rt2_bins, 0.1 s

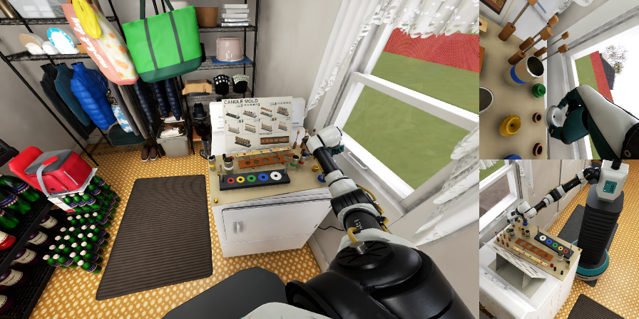R 401 -723 999, -30 -22 -93, 58 -82 1, 21, tips 15 22 125, 15 72 125, 6 44 71, -10 40 63, -21 39 57. Base. Head -26 43. Camera 67 -43 1558, 66 -32 -69, -44 -90 0

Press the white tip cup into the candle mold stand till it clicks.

0 129 131 147 128 128 129 240 128 129 128 128 127 128 128 128 127 128 128 128 128 128 127 128 128 128 128 128
